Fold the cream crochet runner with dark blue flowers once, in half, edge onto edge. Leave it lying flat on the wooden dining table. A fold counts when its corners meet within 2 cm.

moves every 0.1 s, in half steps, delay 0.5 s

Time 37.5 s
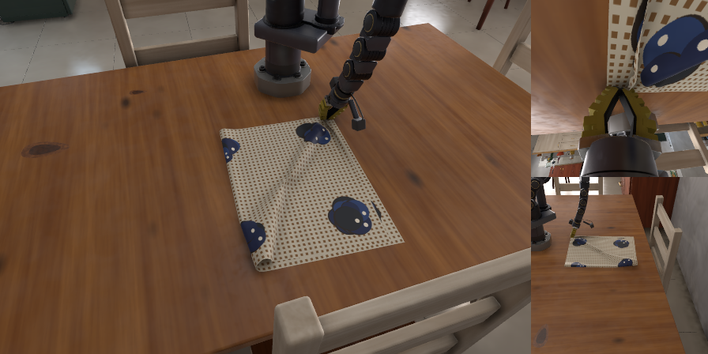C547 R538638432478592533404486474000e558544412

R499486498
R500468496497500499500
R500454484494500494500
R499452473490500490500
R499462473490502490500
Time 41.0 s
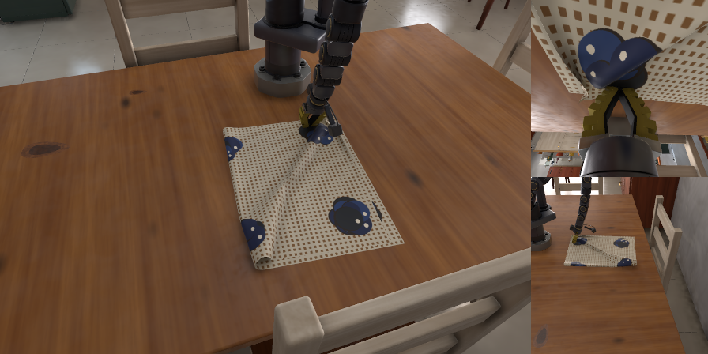C547 R527638425489594532403497476000e537543402

R501494502502504499500
R504484503503506496536
R511474508502506495500
R518468513
R529468516
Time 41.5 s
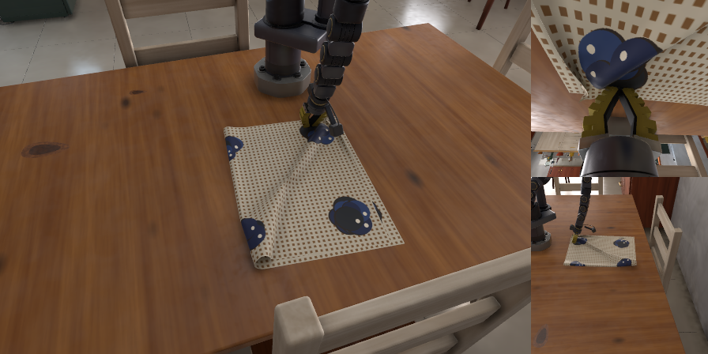C547 R527638425489594532403497476000e537543403

R537474519
R541494517
R539514513
R524528507
R510534502
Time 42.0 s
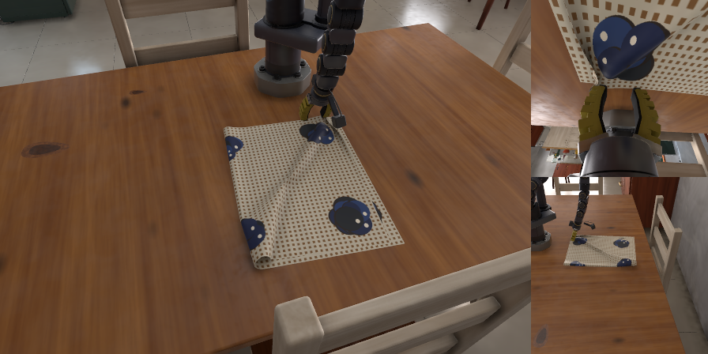C547 R531632428493594533402500480038e538536406

R502528499
R500518500
R500510500500502500500
hold
hold
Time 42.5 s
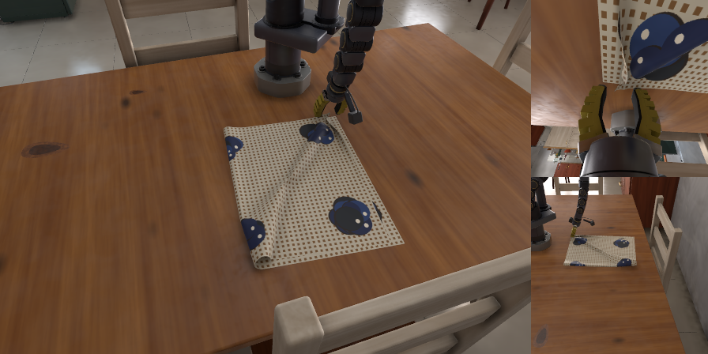C547 R539634431493594533402500480038e545538408

hold
hold
hold
R500500500500500500491
R499500498
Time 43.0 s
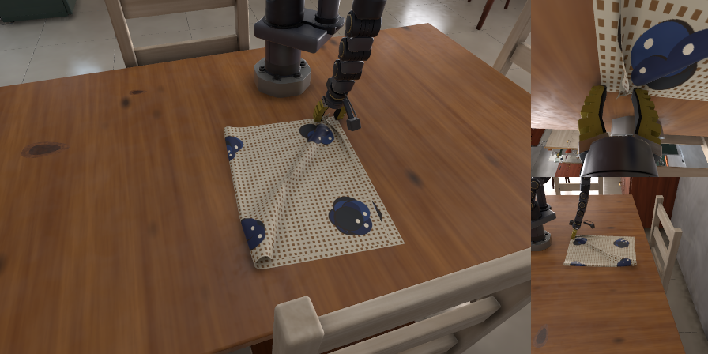C547 R539638431493594534402500480038e545543406

R499500498500500500488
R497500499
R496498500500500500491
R495498498
R495500498500500500492
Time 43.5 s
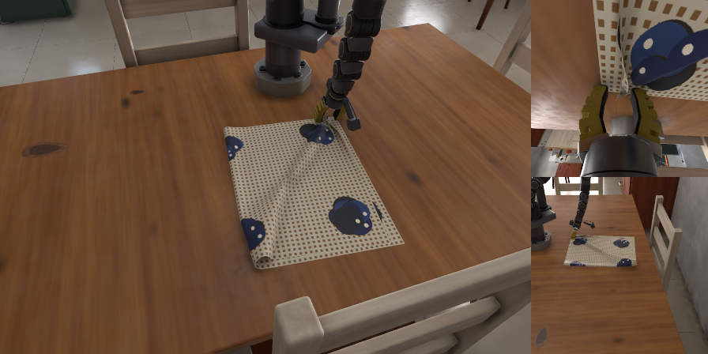C547 R539638431493594534402500480031e545543406

R493500499
R493500499500500500495
R495500498500500500495
R495500498
hold
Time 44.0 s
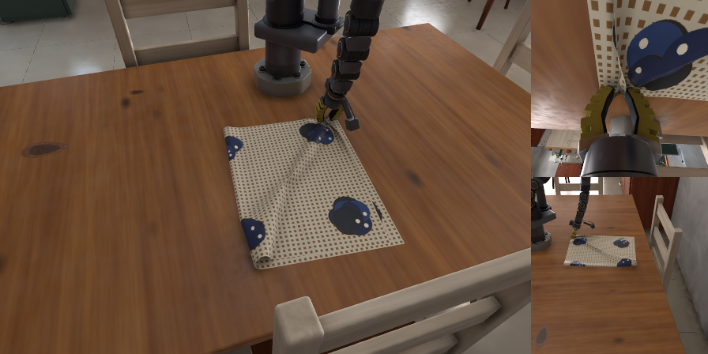C547 R538638430493594534402500480013e544543406

hold
hold
hold
hold
hold
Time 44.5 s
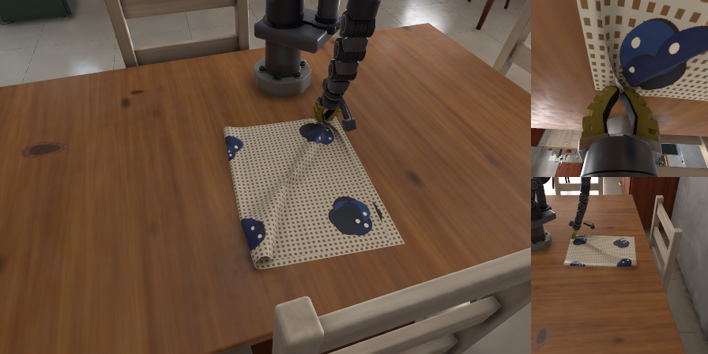C547 R536638430493594534402500480002e543543405

hold
hold
hold
R500496500499500503500
R502490499498500508500
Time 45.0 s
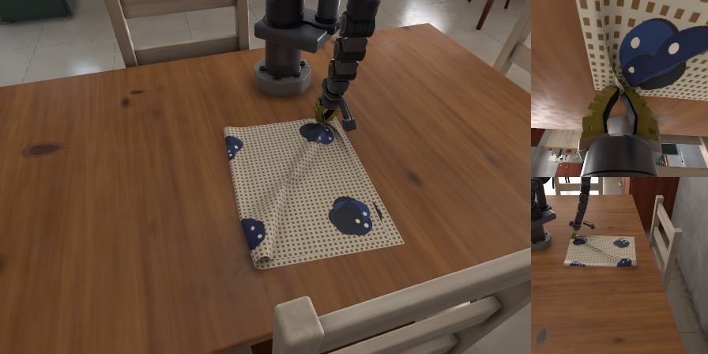C547 R536638430493594534402500480002e543543405

R502486499498500513500
R501484497498498517500
R501482497497500520500
R501482497496500522500
R500482496496500522500
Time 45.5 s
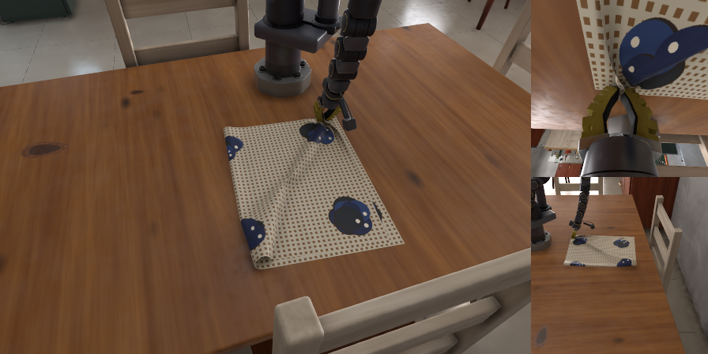C547 R536637430492594533402498480002e543542406

R500484496496500522500
R500486496497500520500
R498488496498500517500
R501492497498500513500
R501496497498500510500e521506523
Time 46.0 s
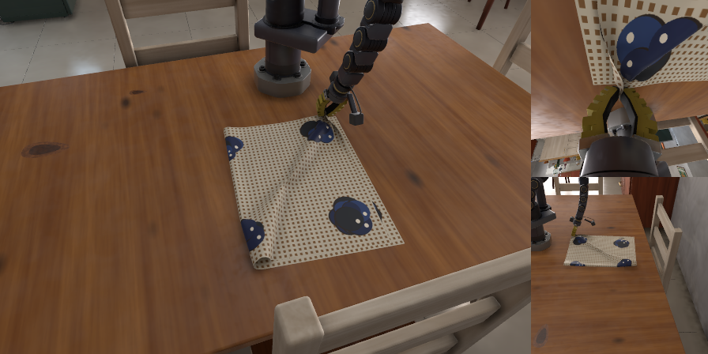C547 R536632429474592530404480480002e557539414

R501498497
hold
hold
hold
R497496499498500505500
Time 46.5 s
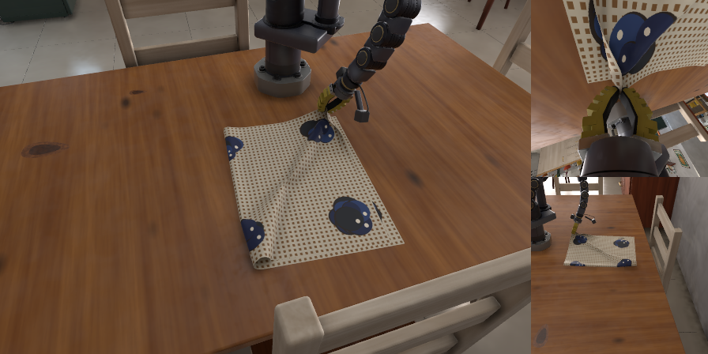C547 R536629427459587527409463482002e568539424

R498492496497500511500
R497488495498500517500
R496486493496500522500
R495482491496500527500
R495480487494498528500
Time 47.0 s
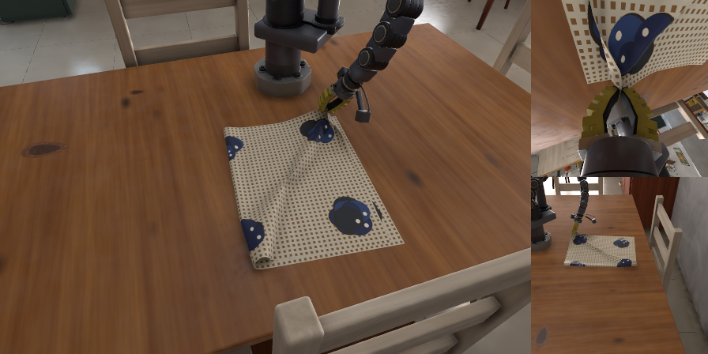C547 R536629427457587526410461482002e569539426

R492480486494498531500
R492478484494500531500e510516506
R491476482494500531500e507510492
R490476481494500531500e504510486
R490476476495500530500e500512482
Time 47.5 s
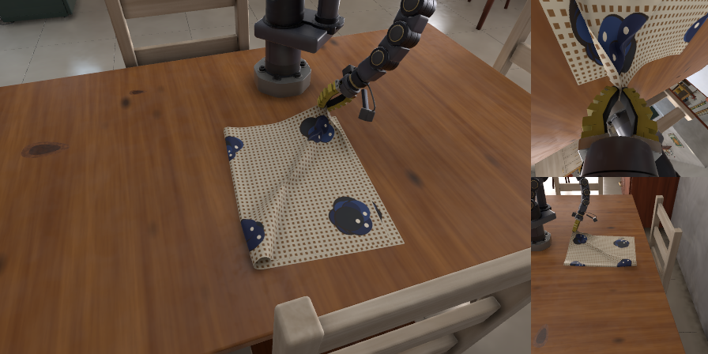C547 R535624425440576522420442484002e575543434

R487476475495502530500e499512476
R488478477493500526500e499510476
R490480481495500521500e499506478
R505486488498500513500
R519492497
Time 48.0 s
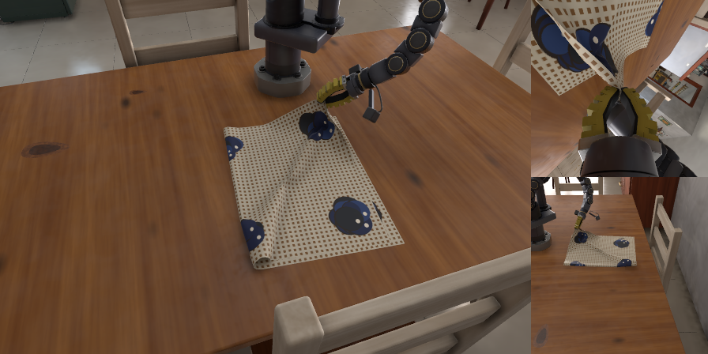C547 R533618420420557519441420488002e577546433

R514496501
hold
hold
R500500500
hold
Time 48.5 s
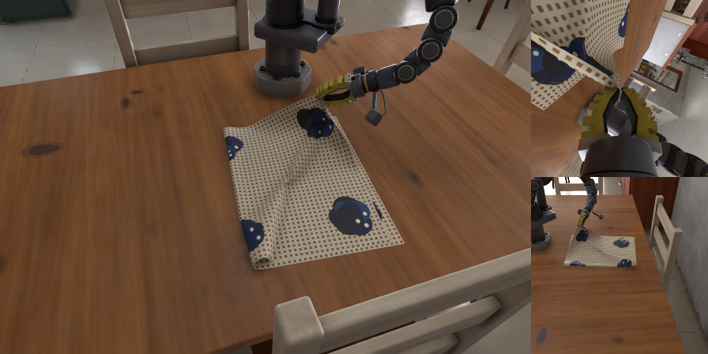C547 R532613415412544517454412491002e577548428

hold
hold
hold
hold
hold
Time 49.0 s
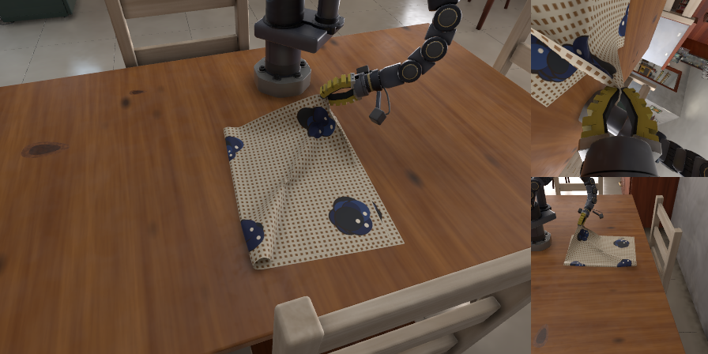C547 R534613416412544517454412490002e577547429

hold
hold
R509492500
R518484500
R520482499
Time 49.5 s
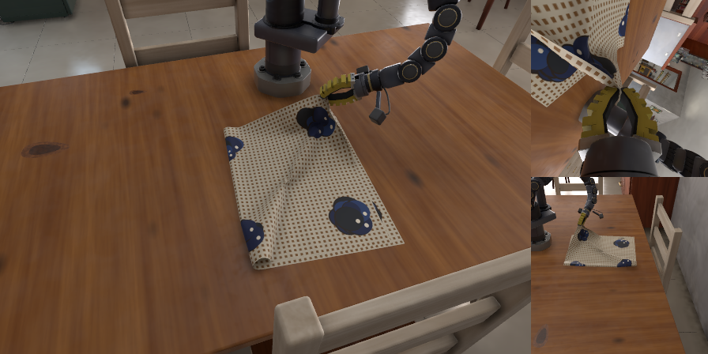C547 R534613416412544517454412490002e577547429

R517484498
hold
hold
R500500500
hold
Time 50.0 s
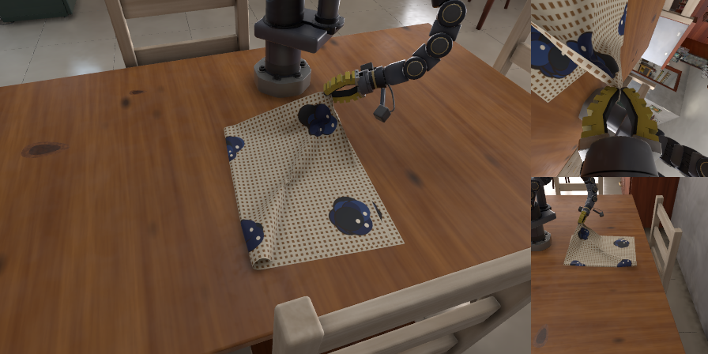C547 R536610416412544517454412490002e578545429

hold
hold
hold
hold
hold
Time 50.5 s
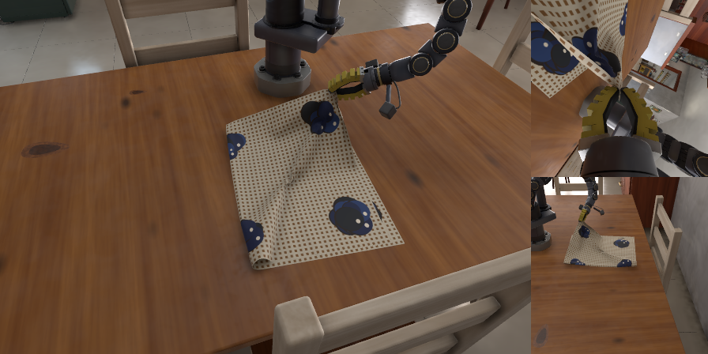C547 R538609415412544517454412490002e578544430

hold
hold
R506508506
R510518515
R514528522
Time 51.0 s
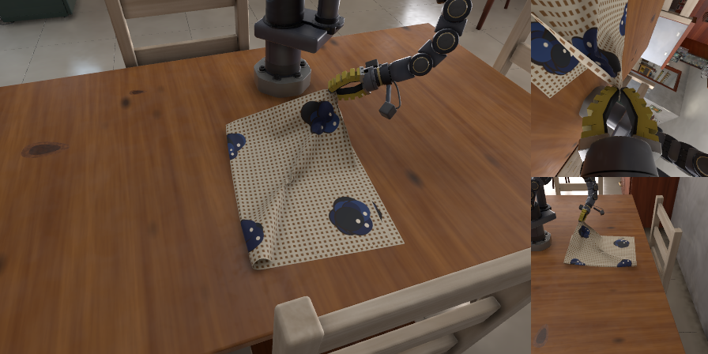C547 R538609415412544517454412490002e578544430

R516536526
R515542528e518528500
R516544530
R514546531
R512548527
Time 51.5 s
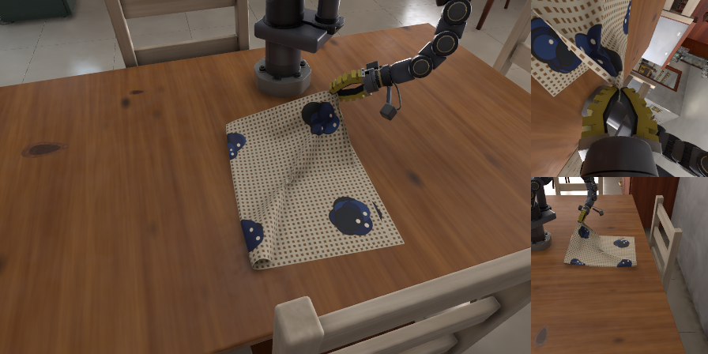C547 R540613418412544517454412490002e580547431

R509544525
R505538522
R503528514
R503520510
R501510506
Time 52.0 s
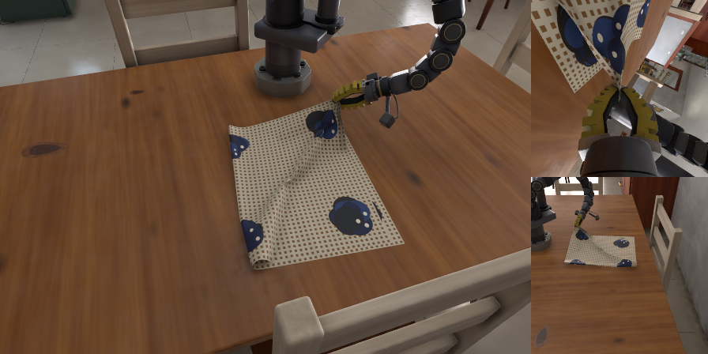C547 R543624426412544517454412490002e583555431

hold
hold
hold
hold
hold
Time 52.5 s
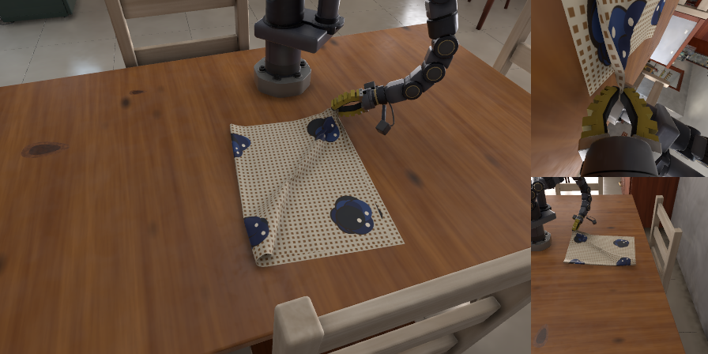C547 R544632430412544517454412490002e584563432

hold
hold
hold
hold
hold
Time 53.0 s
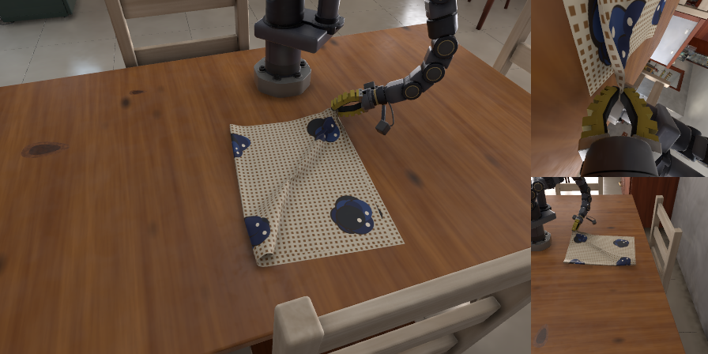C547 R544632430412544517454412490002e584563432

hold
hold
hold
hold
hold
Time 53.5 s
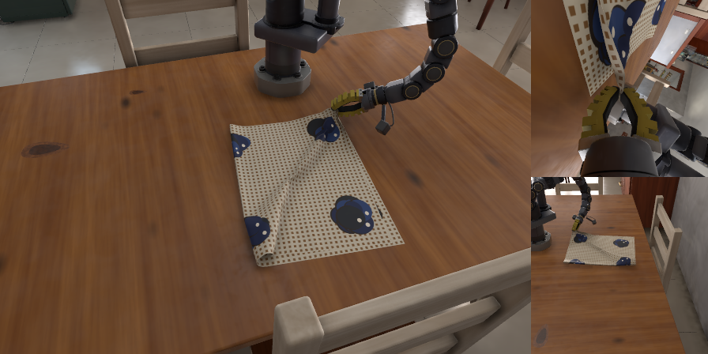C547 R544632430412544517454412490002e584563432

hold
hold
hold
hold
hold
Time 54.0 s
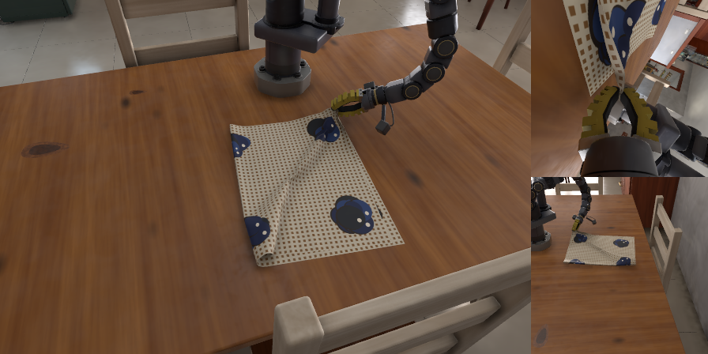C547 R544632430412544517454412490002e584563432

hold
hold
hold
hold
hold
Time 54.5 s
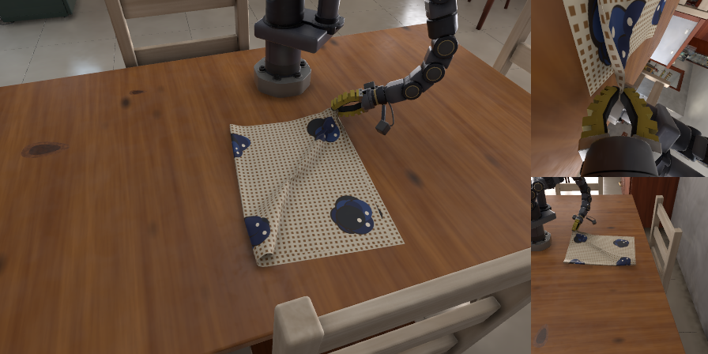C547 R544632430412544517454412490002e584563432

hold
hold
hold
hold
hold
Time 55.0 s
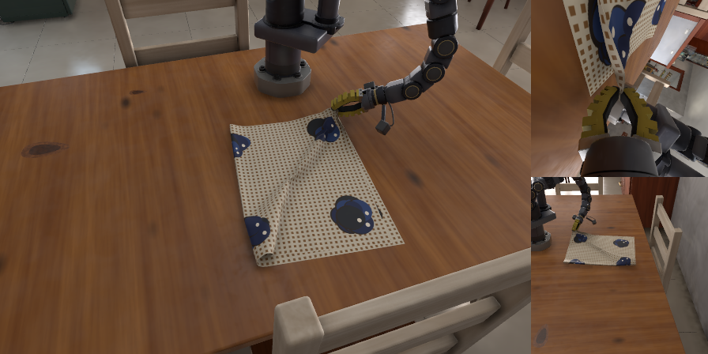C547 R544632430412544517454412490002e584563432

hold
hold
hold
hold
hold
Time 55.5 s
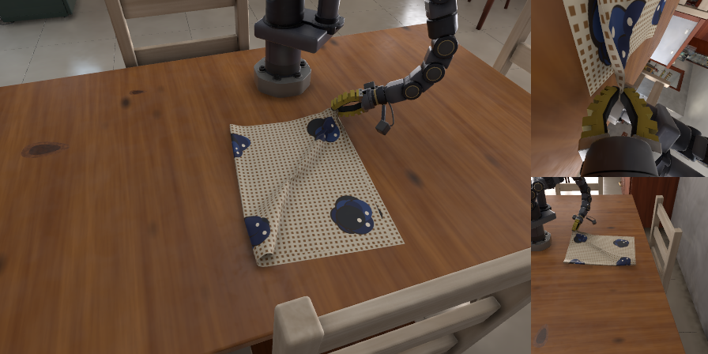C547 R544632430412544517454412490002e584563432

hold
hold
hold
hold
hold
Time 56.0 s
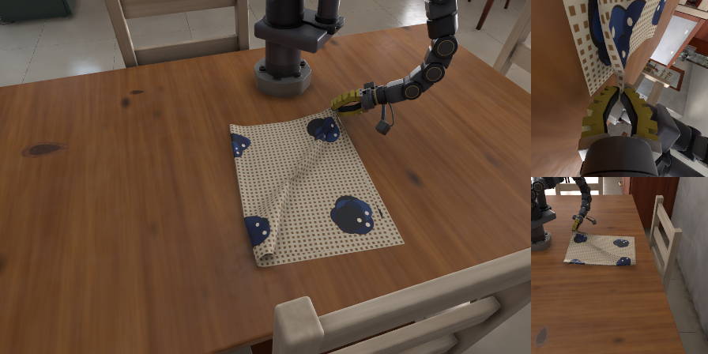C547 R544632430412544517454412490002e584563432

hold
hold
hold
hold
hold
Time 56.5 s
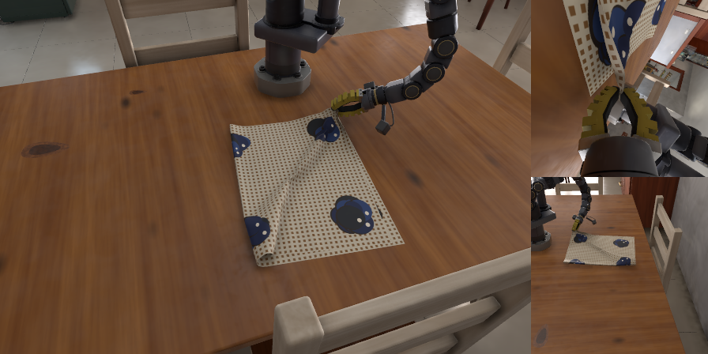C547 R544632430412544517454412490002e584563432

hold
hold
hold
hold
hold
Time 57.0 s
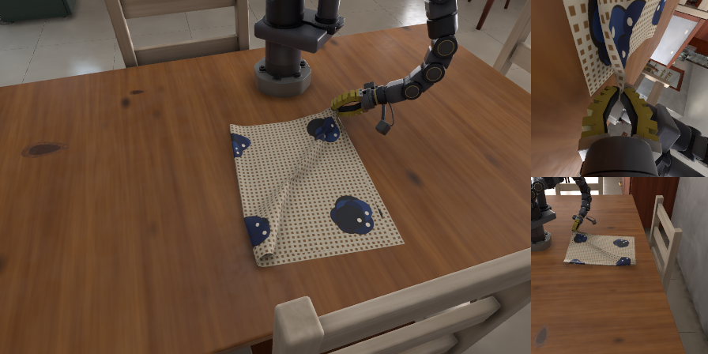C547 R544632430412544517454412490002e584563432

hold
hold
hold
hold
hold
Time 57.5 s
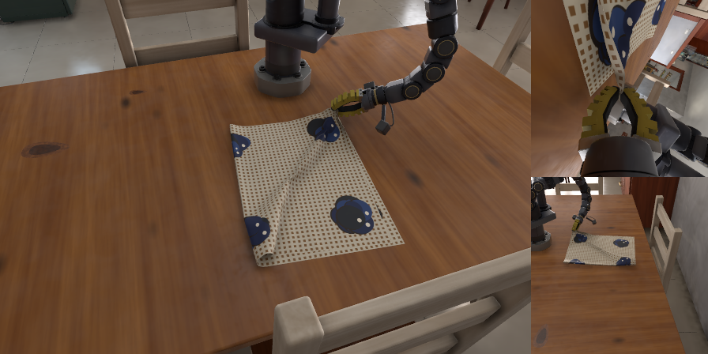C547 R544632430412544517454412490002e584563432

hold
hold
hold
hold
hold
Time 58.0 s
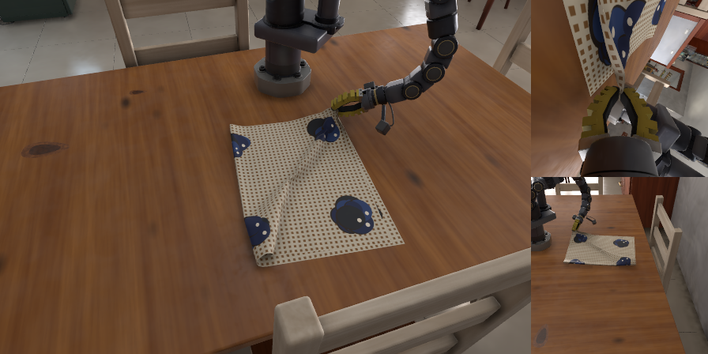C547 R544632430412544517454412490002e584563432

hold
hold
hold
hold
R498504501
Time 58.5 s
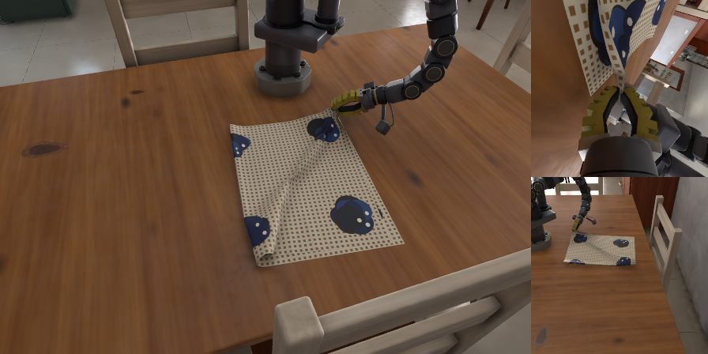C547 R544632430412544517454412490002e584563432

R497508504
R497508504
R497506504500502500510
hold
R500500500500500500500
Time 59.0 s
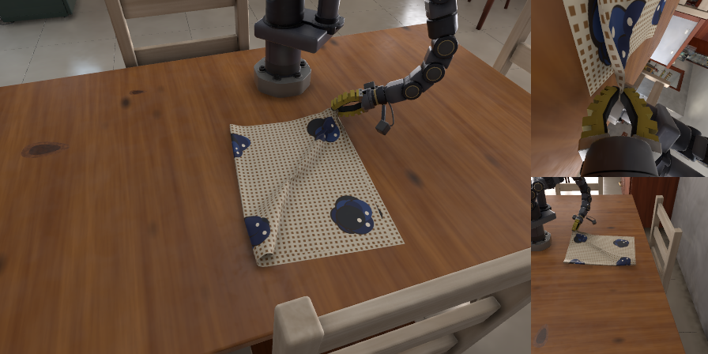C547 R544632430412544517454412490002e584563432

hold
R500500500500500500506
hold
R503500501
R516498500
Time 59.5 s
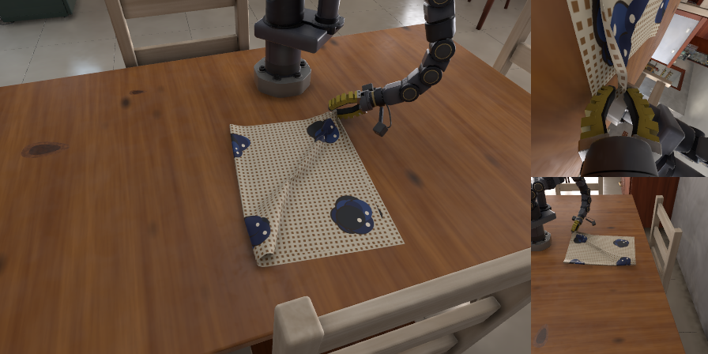C547 R544634431412544517454412491014e584564431

R530492502499500498500
R542480498501500493500
R543468491503500485500
R529466482505500479500
R512470476506498477500
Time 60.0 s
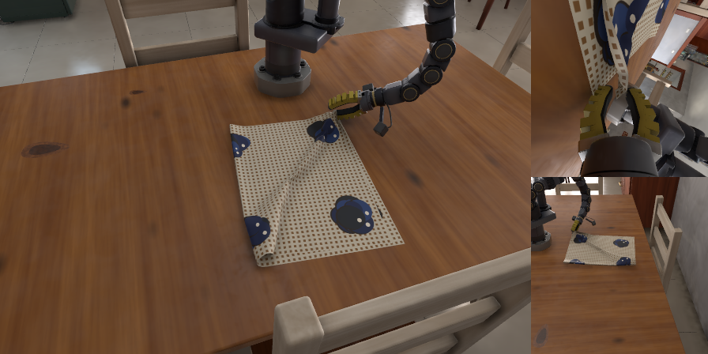C547 R545633431412544517454412490021e584564431

R501474472505500475500
R495480473506500477500
R492486477503500480500
R492490484502500487500
R497494490501500493500
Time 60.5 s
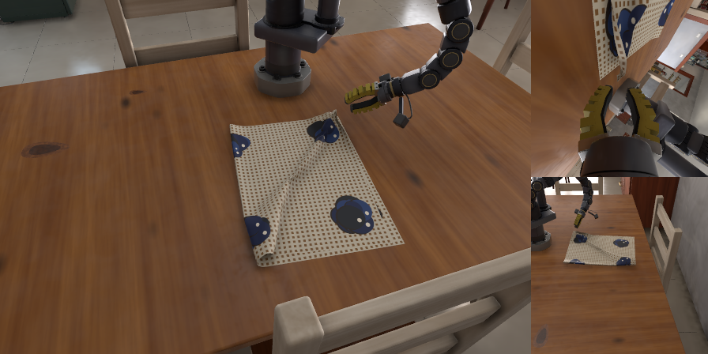C547 R554627429418554518443418489021e585556433

hold
hold
hold
R496500497499498494479
R493498490500498487500
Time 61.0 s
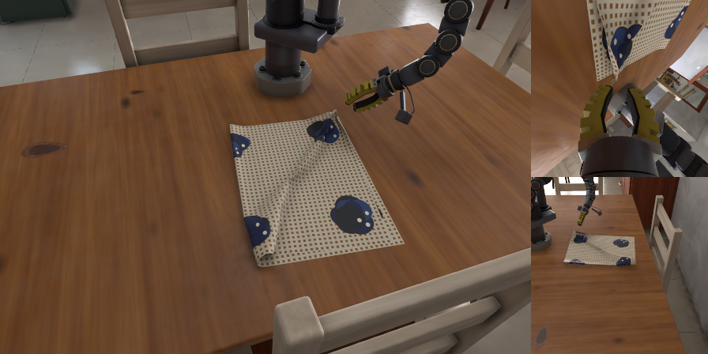C547 R552622422429567521430430486021e582545431

R486496487500498479500
R484498483499498473500
R481498481499498469500
R478500480500496466500
R474500480500496466500
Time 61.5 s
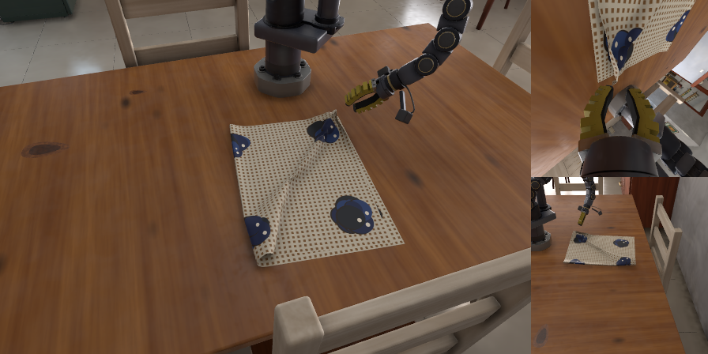C547 R552622422432570520427433486012e581544432

R475500479500498466500
R474506482502500465500
R473512483505500466500
R469520485505500466500
R469528485503500467500
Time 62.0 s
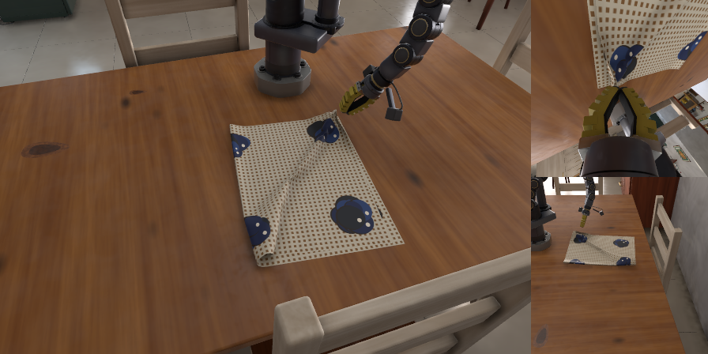C547 R546622416456588518410459483000e570533425

R475542491505500475500
R481550499504500482500
R493546508502500490500
R505534513501500497500
R509520518505500502500
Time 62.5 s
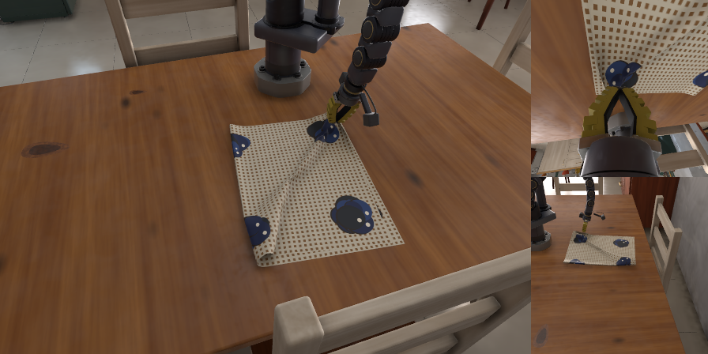C547 R538627412487597522402491482000e546530408

R509506522508500502500
R510500524510500502500
R511500526512500501500
R511502530513500502500
R512502532510500502500
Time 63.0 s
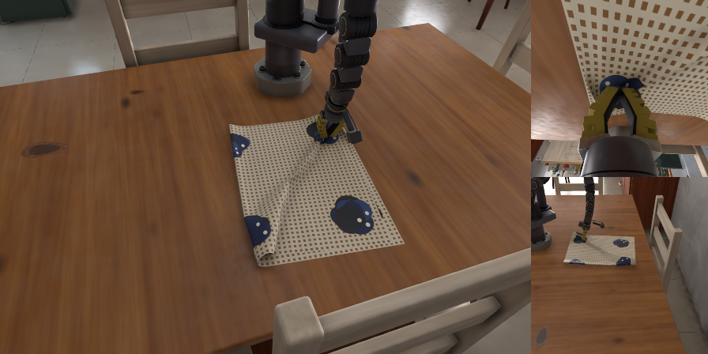C547 R537637414495597526402500482000e539540401

R514500531507500501500
R513500534
R513500534
R512500532
R514500531
